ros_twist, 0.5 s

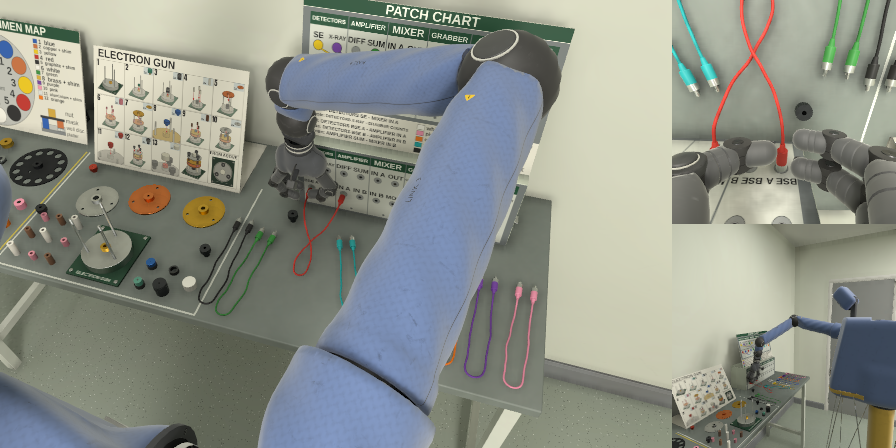R 852 16 933, 18 4 -98, 0 100 4, 13, tips 0 -18 159, 15 17 160, -15 18 160. Base. Camera 24 -310 1843, 63 19 -75, 29 -96 0

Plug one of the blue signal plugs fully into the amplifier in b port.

twist: {linear: {x: -0.052, y: -0.212, z: 0.011}, angular: {x: -0.03, y: -0.01, z: 0.00}}
gripper: {position: 0.014}
thumb: {thumb_x: 0.000, thumb_y: 0.000, thumb_z: 0.000}
index: {index_x: 0.000, index_y: 0.000, index_z: 0.000}
middle: {middle_x: 0.000, middle_y: 0.000, middle_z: 0.000}
cmd_vel: {linear: {x: 0.000, y: 0.000}, angular: {z: -0.002}}
